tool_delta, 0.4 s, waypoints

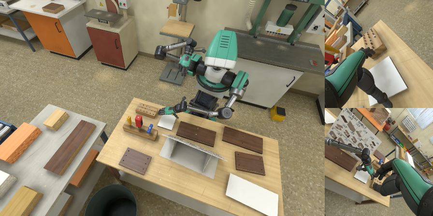R 190 825 950, -8 99 -10, -34 -12 -93, 15, tips 15 32 124, 24 62 126, 6 62 125, -10 40 66, -21 39 60. L 89 1145 788, 0 100 0, 94 0 -35, 96, tips 15 32 111, 21 -125 111, 4 -125 112, -13 -126 109, -29 -120 89. Base. Camera 1209, 2 80 60, 100 -3 0

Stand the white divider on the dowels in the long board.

R500500500500501500501t500501500i500501500m500501500r500500500l501500500 L498499512501500500500t500500500i500500499m500500500r500500500l500499499 B500500499
